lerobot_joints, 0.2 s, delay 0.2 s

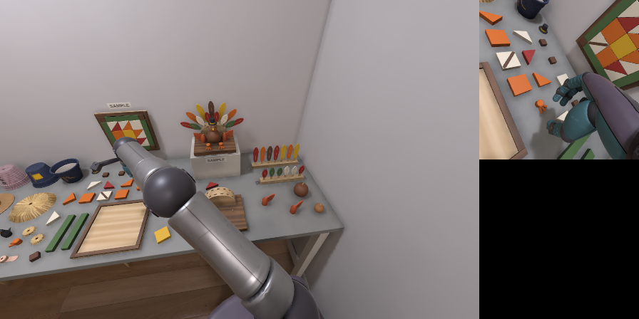R joints -38 55 -18 49 14 42 1, 697 377 118, -1 -1 -100, 92 40 -1, 33, tips 15 23 124, 24 71 125, 6 71 125, -10 40 66, -21 39 60. Torso joints 545. Base. Head -20 40. Camera 23 127 681, 72 -26 -64, -34 -94 0
{"j1.pos": -38.0, "j2.pos": 55.1, "j3.pos": -18.1, "j4.pos": 48.5, "j5.pos": 14.4, "j6.pos": 41.7, "j7.pos": 0.8, "grip.pos": 35, "thumb_x.pos": 15.2, "thumb_y.pos": 22.6, "thumb_z.pos": 124.1, "index_x.pos": 23.6, "index_y.pos": 70.8, "index_z.pos": 125.2, "middle_x.pos": 6.0, "middle_y.pos": 71.1, "middle_z.pos": 124.9, "ring_x.pos": -9.7, "ring_y.pos": 40.3, "ring_z.pos": 66.0, "little_x.pos": -21.4, "little_y.pos": 39.1, "little_z.pos": 59.5, "t1.pos": 545.3, "forward.pos": 0.0, "left.pos": 0.0, "turn_left.pos": 0.0, "pan.pos": -19.6, "tilt.pos": 39.9}

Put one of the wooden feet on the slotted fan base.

{"j1.pos": -32.7, "j2.pos": 68.3, "j3.pos": -11.5, "j4.pos": 35.6, "j5.pos": 16.3, "j6.pos": 39.8, "j7.pos": -8.0, "grip.pos": 35, "thumb_x.pos": 15.3, "thumb_y.pos": 22.3, "thumb_z.pos": 124.2, "index_x.pos": 23.7, "index_y.pos": 70.2, "index_z.pos": 124.8, "middle_x.pos": 6.0, "middle_y.pos": 71.3, "middle_z.pos": 125.0, "ring_x.pos": -9.7, "ring_y.pos": 40.3, "ring_z.pos": 66.1, "little_x.pos": -20.9, "little_y.pos": 39.1, "little_z.pos": 59.0, "t1.pos": 545.3, "forward.pos": 0.0, "left.pos": 0.1, "turn_left.pos": 0.0, "pan.pos": -19.4, "tilt.pos": 40.0}
